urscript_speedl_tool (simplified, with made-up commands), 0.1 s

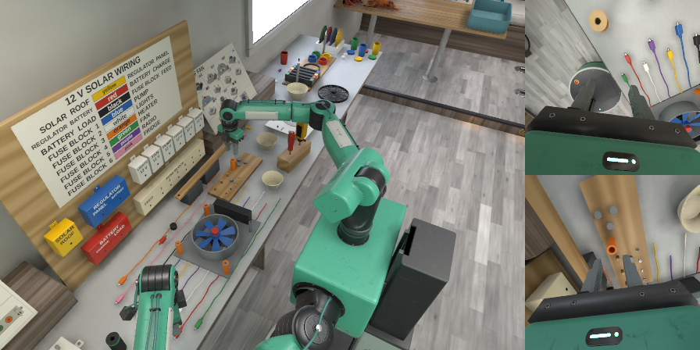R -127 1020 1194, 0 100 -1, 80 -1 -60, 34. L -232 952 404, 0 100 -1, -37 1 93, 56. Base. Camera 1160, 1 70 71, 100 -1 0

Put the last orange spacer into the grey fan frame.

right: speedl(in_tool([0.002, -0.004, 0.011, 0.00, 0.00, 0.00]), a=5)
right: rq_move(176)
left: speedl(in_tool([0.000, 0.000, 0.000, 0.00, 0.00, 0.00]), a=5)
left: rq_move(124)
set_base([0.000, 0.000, 0.00])
